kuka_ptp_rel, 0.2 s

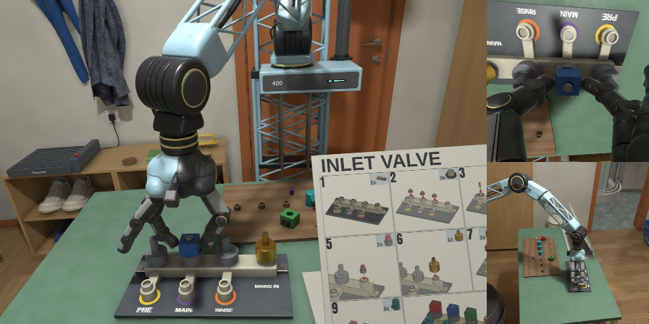R joints 1 59 -24 71 23 54 59, 866 -225 91, 0 -4 -100, 4 -100 4, 40, tips 0 -32 176, 30 109 169, 0 31 178, -30 108 169. Torso joints 555. Base. Camera 1335 -63 458, -90 -10 -42, -9 99 -6

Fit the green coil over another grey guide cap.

PTP_REL {A1 0.06, A2 -2.53, A3 1.17, A4 1.60, A5 -1.87, A6 0.18, A7 -5.33}
GRIP(40.1)
SET_index({index_x 0.0, index_y 6.0, index_z -5.0})
SET_ring({ring_x 0.0, ring_y 5.3, ring_z -4.1})
